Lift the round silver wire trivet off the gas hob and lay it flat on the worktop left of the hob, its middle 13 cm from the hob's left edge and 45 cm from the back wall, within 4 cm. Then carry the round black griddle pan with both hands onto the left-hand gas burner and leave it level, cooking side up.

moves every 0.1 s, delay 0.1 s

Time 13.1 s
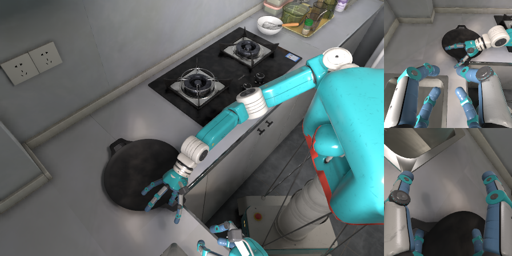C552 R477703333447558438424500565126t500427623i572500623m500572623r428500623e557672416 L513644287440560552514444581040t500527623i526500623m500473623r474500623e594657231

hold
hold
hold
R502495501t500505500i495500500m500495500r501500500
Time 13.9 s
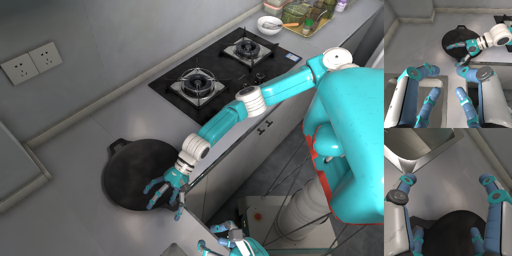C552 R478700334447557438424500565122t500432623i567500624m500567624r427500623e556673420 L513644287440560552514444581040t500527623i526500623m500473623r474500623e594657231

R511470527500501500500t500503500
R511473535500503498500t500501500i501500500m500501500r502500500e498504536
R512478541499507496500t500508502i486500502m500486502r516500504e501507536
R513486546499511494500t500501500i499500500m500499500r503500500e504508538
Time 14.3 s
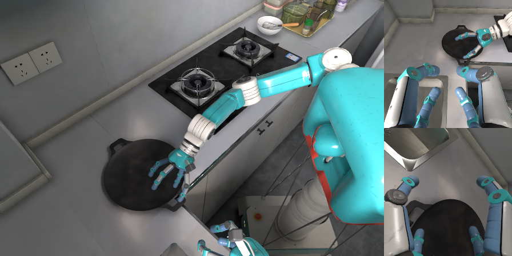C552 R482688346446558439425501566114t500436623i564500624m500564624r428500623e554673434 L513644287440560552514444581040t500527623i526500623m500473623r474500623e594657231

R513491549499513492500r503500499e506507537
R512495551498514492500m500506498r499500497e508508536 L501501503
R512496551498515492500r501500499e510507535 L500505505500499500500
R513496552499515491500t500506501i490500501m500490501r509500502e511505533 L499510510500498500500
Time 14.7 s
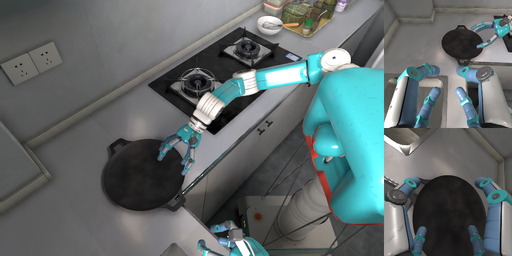C552 R487685367442562448439510579111t500438624i562500624m500562624r435500624e557677451 L513644288440560552514444581040t500527623i526500623m500473623r474500623e593657231

R513495552499515491500t500499500i501500500m500501500r501500500 L499515514500497500500
R513496551498515491500i502500499 L497522519500496500500
R513496551498515491500 L496527523500496500500
R513496551499515492500t500499499i503500499 L496530525500496500500
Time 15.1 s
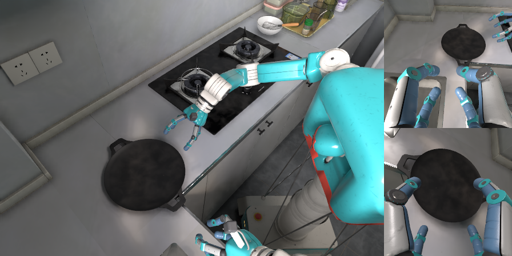C552 R492684390440569459461519590110t500438624i560500624m500561624r438500624e562678465 L512652294438560550510444582040t500527623i526500623m500473623r474500623e593661232

R512496552499515492500e515500527 L496531526500495500500
R512497552498515491500e515500525 L495532526500495500500
R512497551498514491500 L495532526500495500500
R513498551499514491500 L495531526500495500500
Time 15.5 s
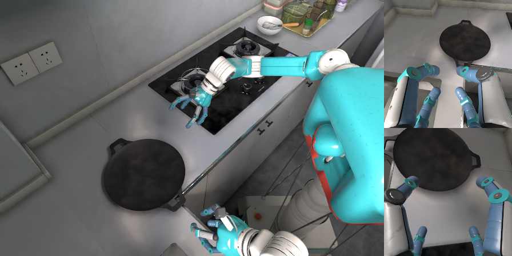C552 R497683416442576472488526596113t500437623i563500623m500563623r437500623e570678481 L509668306434561544504444583040t500527623i527500623m500473623r473500623e588670238

R513499551499515491500 L495531526500495500500
R513501551498515492500 L495531526500495500500
R512502551498515492500e520498521 L495531526500495500500
R512501552499515491500e519497519 L495531526500495500500
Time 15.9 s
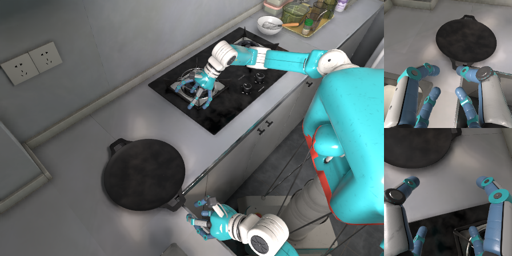C552 R502683436446582481510528595113t500437623i563500623m500563623r437500623e576676489 L506680316432561540498444583040t500527623i527500623m500473623r473500623e584677243

R512501552499515491500e519494519 L495532526500495500500
R512501551498515491500e519493518 L495531525500495500500
R513501551498515491500e519493517 L495528524500496500500
R512501552499515492500e517492515 L496524520500496500500
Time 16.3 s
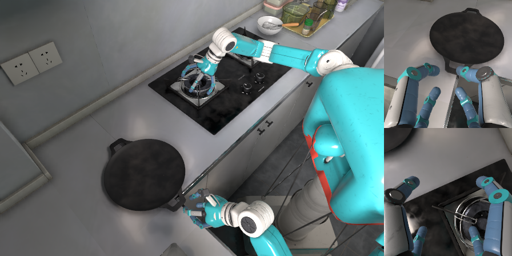C552 R507684458454588490535528590113t500437623i563500623m500563623r437500623e584674497 L503694327429561535492444582040t500527623i527500623m500473623r473500623e581687254

R512501551499515492500e517490515 L497519516500497500500
R511501547498514492500e517481516 L498512511500498500500
R510500542498512493500e515481514 L499506507
R508499531499509495500 L500502503
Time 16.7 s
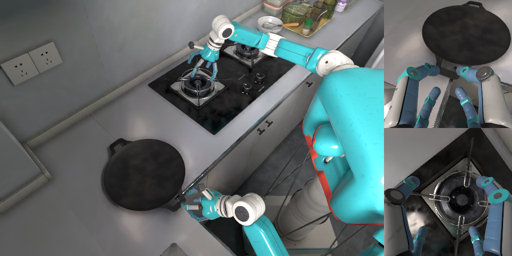C552 R511686481464593497557525579113t500437623i563500623m500563623r437500623e592668504 L502704334428562531488444582040t500527623i527500623m500473623r473500623e580693261

R505500519500506497500
R502499509
R502499503500501499500
hold
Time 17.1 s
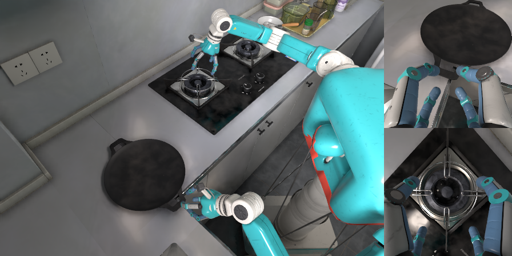C552 R513686490468595499565522572113t500437623i563500623m500563623r437500623e595665507 L501705335428561531488444582040t500527623i527500623m500473623r473500623e580693262

hold
hold
hold
R499503499500500498500 L498503499500499500500
R497508499500500495500 L495508499
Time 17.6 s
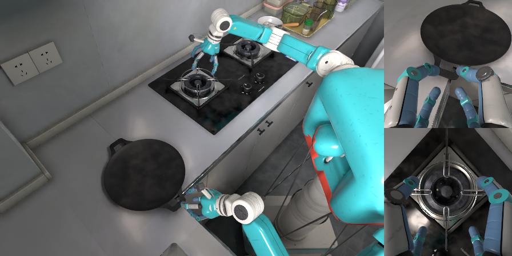C552 R514686491469595499566522572113t500437623i563500623m500563623r437500623e595665507 L501704335428561531488444582040t500527623i527500623m500473623r473500623e580693262

R494514498500500491500e485497493 L492514499
R493518498500500488500e481494491 L490518500
R493521498500500487500e479497488 L491520501
R493522498500500487500e479497487 L492518502
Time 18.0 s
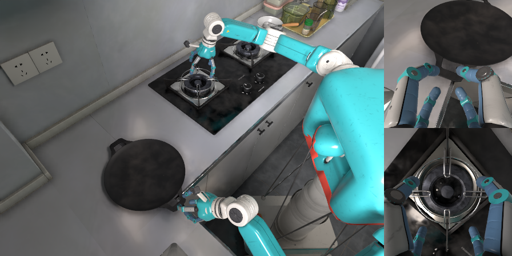C552 R512693490481598500568513572113t500437623i563500623m500563623r437500623e589664504 L498710335427562531487444582040t500527623i527500623m500473623r473500623e580695263

R494521498500500489500e482497488 L492513503500499500500
R496519498501500492500e487500490 L490508504
R498518499501500496500 L489502505
R500515500500500498500 L490500505
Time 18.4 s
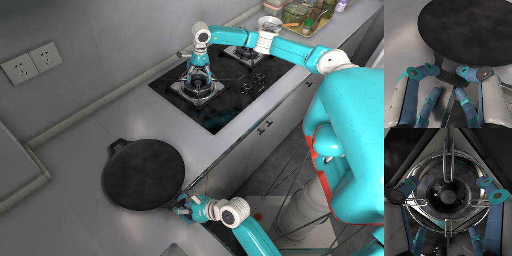C552 R509702489498600500570501572113t500437623i563500623m500563623r437500623e581663499 L494717336427562530486444582040t500527623i527500623m500473623r473500623e580696266

R501511500 L493499504
R500507500 L495499503
R500503500
R501500500
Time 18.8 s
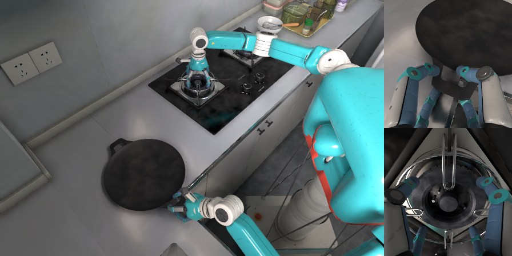C552 R509708489500600500569500572113t500437623i563500623m500563623r437500623e580665497 L490717337427562530486444582039t500527623i527500623m500474623r474500623e577696269

hold
hold
Rt500496500i504500500m500503500r497500500 Lt500495500i496500500m500503500r503500500
Rt500491501i510500500m500509500r491500500 Lt500488500i488500500m500511500r511500500
Rt500491500m500509500 Lt500488500i488500500m500511500r511500500
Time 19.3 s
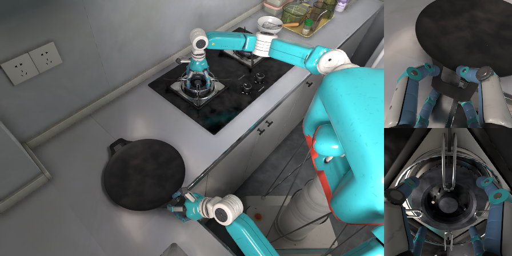C552 R509708489500600500569500572115t500436623i564500623m500564623r436500623e580665497 L490717338427562530486444582038t500526623i526500623m500474623r474500623e577696269

Lt500489500i487500500m500512500r512500500
Rr498500500 L500498500i494500500m500505500r499500500
Lt500499499i496500498m500502499r504500498
Rr497500499 L500499500500500500500t500497497i490500494m500507495r510500495
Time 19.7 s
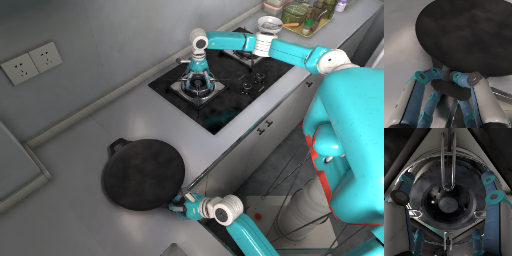C552 R509708489500600500569500572126t500429624i572500624m500572624r429500624e581665498 L490718337427561530487444582015t500512624i518500625m500483624r480500625e578696269

Rt500498499i502500499m500502499 Lt500494495i485500491m500513492r517500492
Rt500497499 L501498500t500491495i481500490m500517491r519500491
hold
Ri503500499r497500498 Lt500496498m500515492
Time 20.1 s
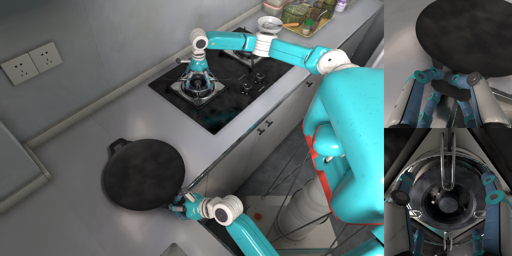C552 R509708489500600500569500572126t500429623i572500624m500571624r429500624e581665498 L490718337427561530487444582009t500508620i518500624m500485622r483500622e578696269

Rm500503498r496500498
Rt500497499 Lr515500493
hold
Rt500496498m500504498r495500498
R501497500i503500498 L498498497500502499500
R501496500i504500498m500505498 L494498494500505498500
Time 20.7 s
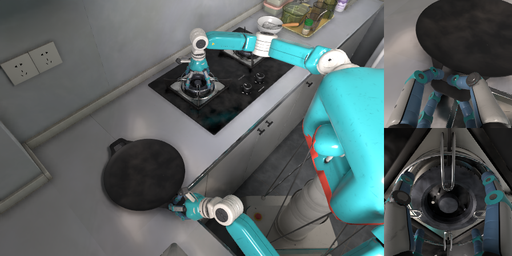C552 R509708489500600500569500572126t500428624i572500624m500571623r429500624e581665498 L490718337426561530487444582008t500507620i518500624m500486622r484500622e578696269

R501495500t500495498 L488497489500509498500
R500495500r494500498 L483497485500513499500
R500493500m500506498 L479497482501515499500
R501490499 L477498480500516498500m501515492
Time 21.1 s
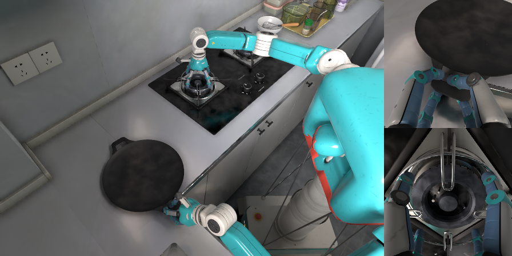C552 R509707489500600500570500572126t500428623i572500623m500571623r429500624e580665498 L485717333431561538498445583008t500507620i517500623m500486622r484500622e576690264

R501488500i505500498r494500497 L477498479500516498500m501515492e487477497
R501488500t500494498m500506498 L478497477500515498500m501515492e488484504
R501488500r493500497 L481497475500514499500m501515492
R501488500r493500497 L485497473499513499500m501515492
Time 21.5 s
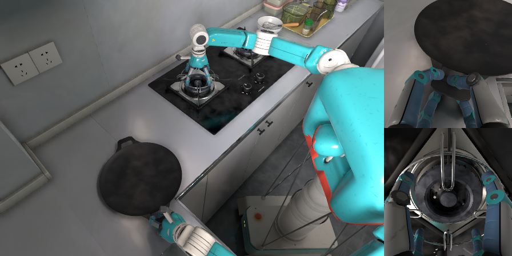C552 R509703489500600500570500572126t500428624i572500624m500572624r429500624e580663498 L475717324442561553517445582008t500507620i517500623m500486622r485500622e571681263

R501489500t500494497i506500498m500507497e499491502 L489498471499512499500m501515492
R501491500r493500496e500491502 L492498471500510499500m501515492
R501492500i506500497r492500496e499493501 L495498471500507499500m501515492
R501492499t500493497m500507496 L498497474499505499500m501515492
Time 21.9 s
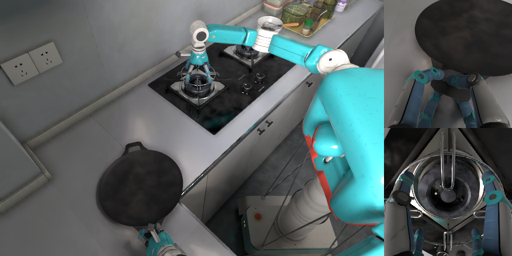C552 R509700489500600500570500572126t500428624i572500624m500572624r429500624e580660499 L470717312452561563531444577008t500507620i517500623m500486622r485500622e567678267

L500498480499503498500m501515492
R501497500 L500498487499502498500m501515492
Rm500508496r491500496 L501498494m501515492
Ri507500497 Li482499491m501515492
